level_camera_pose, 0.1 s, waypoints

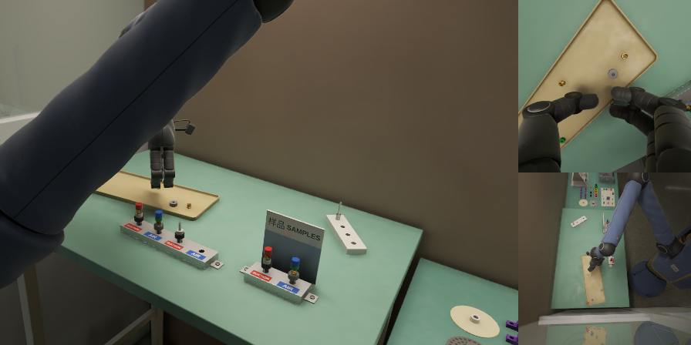R -213 437 962, 1 100 -1, 32 -1 -95, 17, tips 0 -21 159, 15 19 161, -15 18 160. Base. Camera 501, 3 37 93, 100 -9 0
R447609491501600499532499405017t500500500i500500500m500500500 B500500500

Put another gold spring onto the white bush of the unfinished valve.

R444611497500600501543501410016
